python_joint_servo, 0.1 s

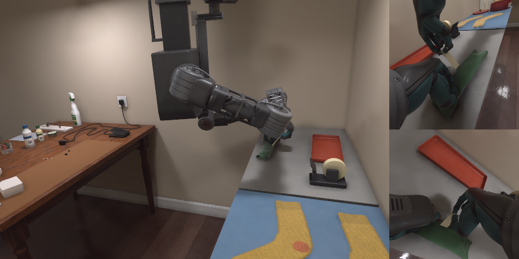R joints 63 8 -81 90 49 -97 101, 454 79 66, -35 15 -92, 84 -38 -39, 0, tips 17 38 106, 20 50 108, 7 45 63, -10 44 55. L joints 6 18 -7 105 -122 92 145, 423 153 11, -29 -16 -94, -50 87 0, 4, tips 17 -33 106, 18 -61 108, 7 -44 74, -10 -40 67. Torso joints 404. Base. Camera 96 -1162 561, -4 95 -32, 100 2 -8
right.servo_j([1.104, 0.144, -1.419, 1.569, 0.863, -1.698, 1.766])
right.gripper.move(0.000)
right.move_thumb(0.017, 0.038, 0.106)
right.move_index(0.020, 0.050, 0.108)
right.move_middle(0.007, 0.045, 0.063)
right.move_ring(-0.010, 0.044, 0.055)
left.servo_j([0.099, 0.307, -0.126, 1.830, -2.133, 1.608, 2.531])
left.gripper.move(0.004)
left.move_thumb(0.017, -0.033, 0.106)
left.move_index(0.018, -0.061, 0.108)
left.move_middle(0.007, -0.044, 0.074)
left.move_ring(-0.010, -0.040, 0.067)
torso.move(0.404)
base.move(0.000, 0.000, 0.000)

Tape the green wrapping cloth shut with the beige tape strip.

right.servo_j([1.112, 0.136, -1.449, 1.589, 0.809, -1.719, 1.814])
right.move_thumb(0.018, 0.047, 0.102)
right.move_index(0.021, 0.043, 0.102)
right.move_middle(0.007, 0.044, 0.063)
right.move_ring(-0.010, 0.043, 0.056)
left.move_ring(-0.010, -0.040, 0.066)
